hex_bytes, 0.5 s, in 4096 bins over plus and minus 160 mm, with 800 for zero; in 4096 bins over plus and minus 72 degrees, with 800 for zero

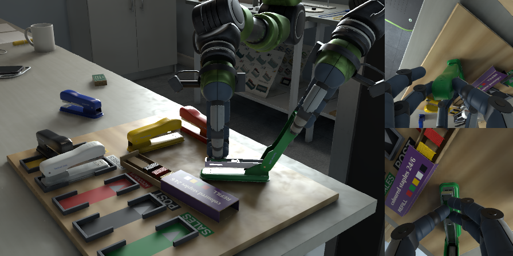R 42 346 697, 0 98 -21, 7 21 98, 0, tips 0 -7 145, 12 7 146, -12 7 146. L 174 292 679, -38 91 12, -42 -5 -90, 26, tips 0 12 143, 12 -41 147, -12 -23 149. Camera 1160, 0 40 92, 100 1 0

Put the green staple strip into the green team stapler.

800800800800800800F4180075683580087382180087781F800800800800800800E82800800800800800800800800800
